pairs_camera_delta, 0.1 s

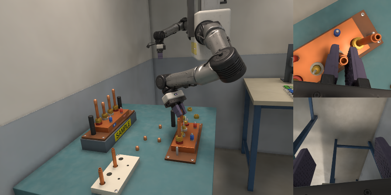R 117 -346 1716, 8 95 30, 7 -31 95, 94. L 159 72 934, 39 87 -30, -86 22 -46, 14. Base. Camera 519, -8 -95 -30

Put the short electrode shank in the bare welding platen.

R: position x=+0 y=+0 z=+0 | L: position x=+0 y=+9 z=+5 grip=-14 | base forward=+0 left=+0 turn_left=+0.0
